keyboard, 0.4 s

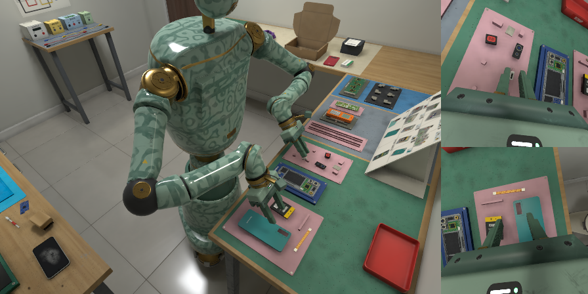R 139 674 437, 41 87 -29, -58 0 -81, 50. L 304 714 736, 49 72 -49, -57 -16 -81, 19. Base. Camera 752, -3 67 74, 100 4 0

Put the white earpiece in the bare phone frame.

L> f16 k1
